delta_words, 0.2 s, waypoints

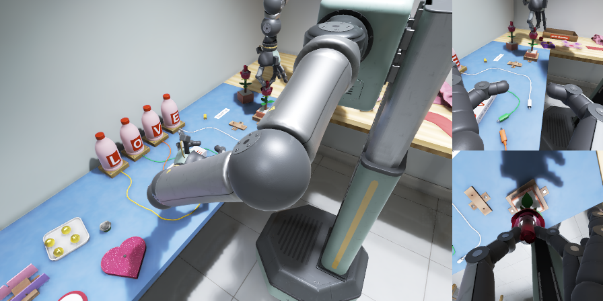R 157 528 1057, 0 100 0, 89 0 46, 12, tips 0 -15 144, 23 83 143, 0 14 146, -23 84 143. L -74 499 608, 39 14 91, 92 0 -40, 46, tips 0 33 129, 23 -96 135, 0 -31 131, -23 -103 129. Base. Camera 1492, -3 65 76, 100 4 0

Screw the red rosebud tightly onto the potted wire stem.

R near 1 cw 4 close 12t500526486i500498501m500460474r500497501 L right 0 open 1t500500500i500496496m500500500r500500500 B500500500
